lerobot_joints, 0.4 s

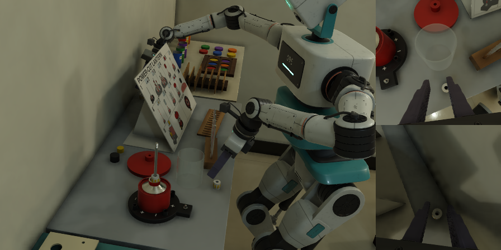R joints 100 63 -124 62 -46 49 -57, 595 -472 53, 42 32 -85, 60 -80 0, 36. L joints 105 65 -115 135 -111 59 43, 406 193 77, 34 -21 -92, -53 -85 0, 36. Torso joints 288. Base. Camera 701 1246 819, -16 -86 -48, -99 15 7
{"right_j1.pos": 99.7, "right_j2.pos": 63.2, "right_j3.pos": -123.6, "right_j4.pos": 62.4, "right_j5.pos": -45.7, "right_j6.pos": 48.9, "right_j7.pos": -56.8, "right_grip.pos": 28, "left_j1.pos": 104.6, "left_j2.pos": 64.9, "left_j3.pos": -115.3, "left_j4.pos": 134.9, "left_j5.pos": -110.7, "left_j6.pos": 58.9, "left_j7.pos": 43.3, "left_grip.pos": 28, "t1.pos": 288.4, "forward.pos": 0.0, "left.pos": 0.0, "turn_left.pos": 0.0}

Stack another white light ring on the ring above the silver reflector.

{"right_j1.pos": 99.9, "right_j2.pos": 63.3, "right_j3.pos": -123.7, "right_j4.pos": 62.4, "right_j5.pos": -45.8, "right_j6.pos": 49.0, "right_j7.pos": -56.7, "right_grip.pos": 28, "left_j1.pos": 101.3, "left_j2.pos": 63.4, "left_j3.pos": -117.7, "left_j4.pos": 136.8, "left_j5.pos": -117.3, "left_j6.pos": 56.8, "left_j7.pos": 48.1, "left_grip.pos": 28, "t1.pos": 287.5, "forward.pos": 0.0, "left.pos": 0.0, "turn_left.pos": 0.0}
